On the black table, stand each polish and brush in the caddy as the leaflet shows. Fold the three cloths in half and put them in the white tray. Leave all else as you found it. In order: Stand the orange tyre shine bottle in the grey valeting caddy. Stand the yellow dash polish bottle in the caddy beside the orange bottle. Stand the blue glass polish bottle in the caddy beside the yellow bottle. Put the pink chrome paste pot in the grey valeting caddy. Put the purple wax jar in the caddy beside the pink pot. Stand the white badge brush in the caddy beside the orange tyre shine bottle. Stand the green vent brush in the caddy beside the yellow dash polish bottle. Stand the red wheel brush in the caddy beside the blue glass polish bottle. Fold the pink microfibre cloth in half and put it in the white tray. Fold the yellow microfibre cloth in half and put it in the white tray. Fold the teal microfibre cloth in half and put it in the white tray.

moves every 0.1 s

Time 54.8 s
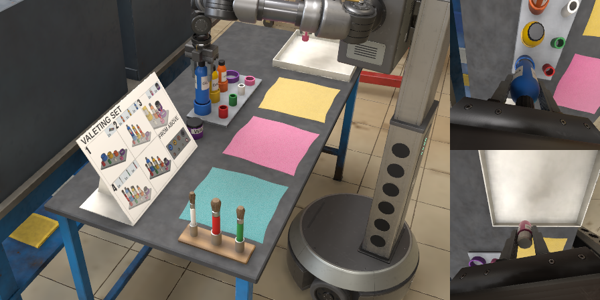C537 R584737765500600499598500482028e620638804 L479738670499600500590501457051e498645617

L500503500
L500504499
L500505500
L501504500
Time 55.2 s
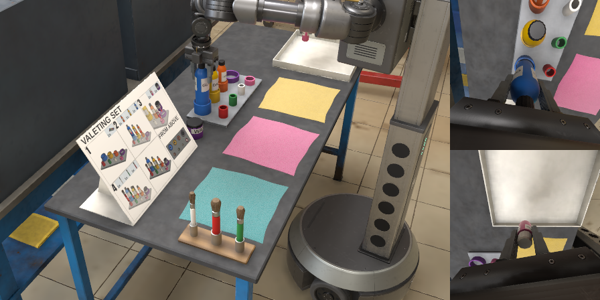C537 R584737765500600499598500482028e620638804 L479740670499600500590501457051e498646617

L501504500
L501504500
L500505500
L500505500
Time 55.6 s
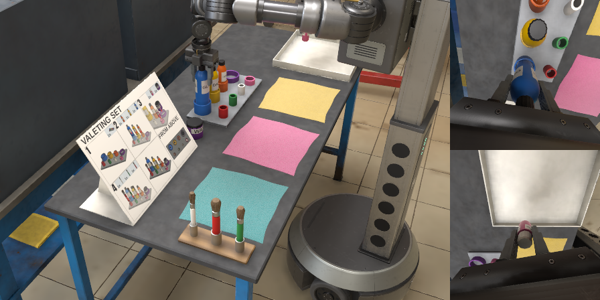C537 R584737765500600499598500482028e620638804 L479742670499600500590501457051e498648617

L500505500
L501504500
L501504500
L500504500
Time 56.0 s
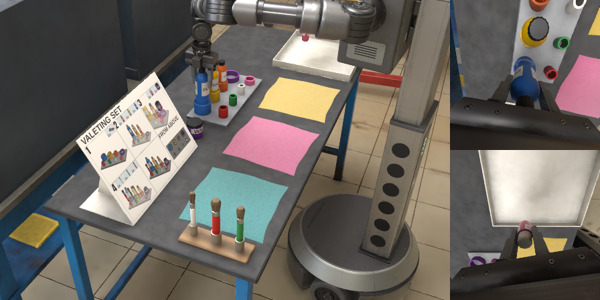C537 R584737765500600499598500482028e620638804 L479744670499600500590501457051e498649618

L500504500
L500504500
L501505499
L501505499
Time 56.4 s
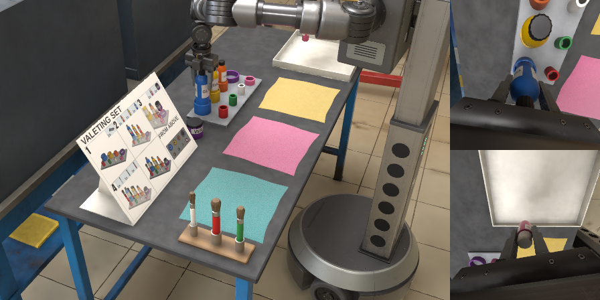C537 R584737765500600499598500482028e620638804 L479747670499600500590501457051e498651618

L501505500
L500504500
L500504500
L500503500
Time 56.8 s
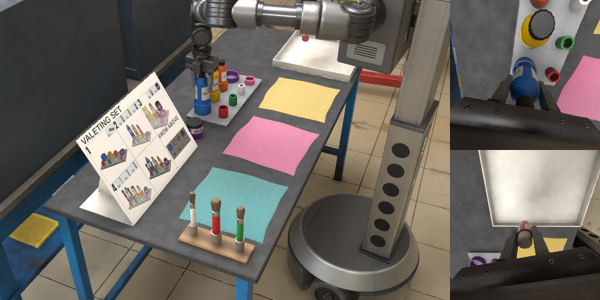C537 R584737765500600499598500482028e620638804 L479749670499600500590501457051e498652618

L500503500
L501502500
L501502500
L501502500
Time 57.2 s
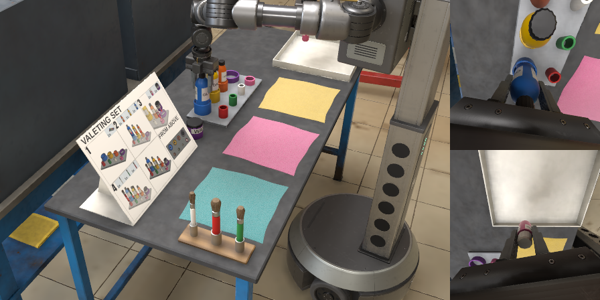C537 R584737765500600500598500482028e620638804 L479750670499600500590501457051e498653618

L500499500
hold
hold
hold
hold
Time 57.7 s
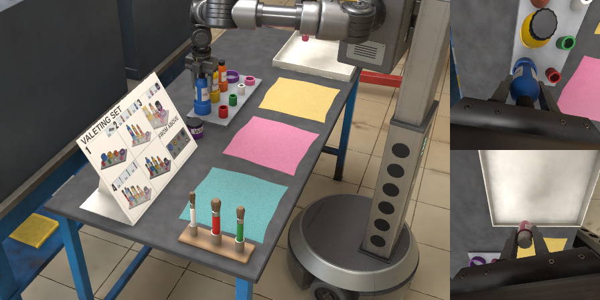C537 R584737765500600499598500482028e620638804 L479750670500600500590500457051e498653618

hold
L501500500500500500525
hold
hold
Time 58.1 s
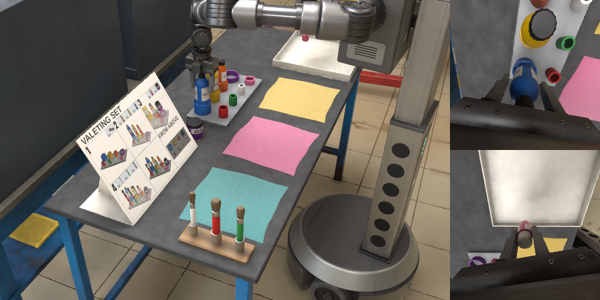C537 R584737765500600499598500482028e620638804 L479750670499600500590501457070e498653618

hold
hold
hold
hold
hold
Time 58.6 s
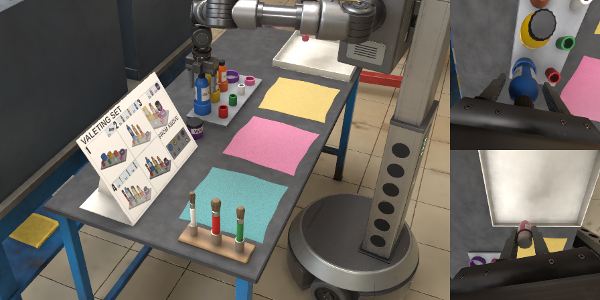C537 R584737765500600499598500482028e620638804 L479750670499600500590501457076e498653618

L500494500
L500487500
L500475500
L500466499
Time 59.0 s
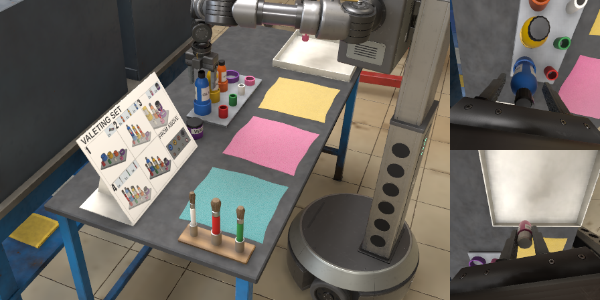C537 R584737765500600499598500482028e620638804 L479743670499600500590501457076e498650618

L500458499
L500457497e503469493
L498462488e503471487
L496471476500500500503e502478477
